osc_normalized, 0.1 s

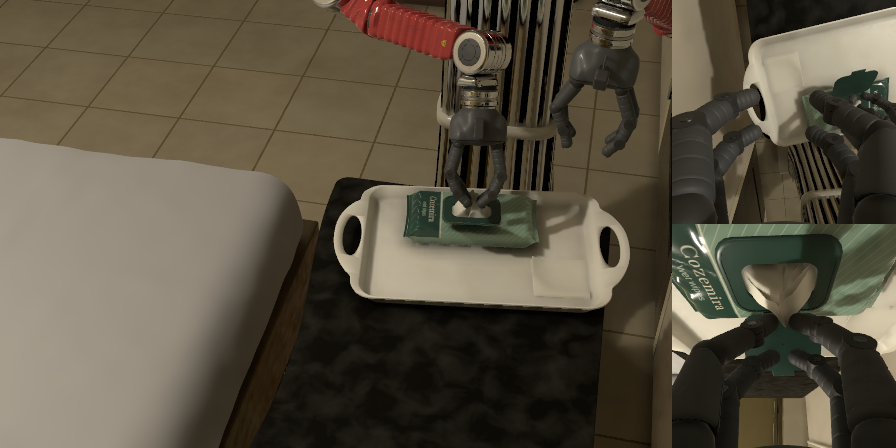R 547 16 88, 49 7 -87, -14 99 0, 8, tips 18 -12 147, 18 12 146, -18 12 147, -18 -12 147. L 598 181 269, 17 -5 -98, -9 -100 3, 42, tips 18 29 146, 18 -29 147, -18 -29 147, -18 29 147. Camera 1809 151 1114, -73 -22 -65, -25 97 -4

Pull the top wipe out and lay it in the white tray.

[0.000, 0.000, 0.000, 0.000, 0.000, 0.000, 1.00, 0.000, 0.008, 0.000, 0.000, -0.008, 0.000, 0.000, -0.007, 0.000, 0.000, 0.007, 0.000, 0.000, 0.000, 0.000, 0.000, 0.000, 0.000, 0.34, 0.000, 0.000, 0.000, 0.000, 0.000, 0.000, 0.000, 0.000, 0.000, 0.000, 0.000, 0.000]
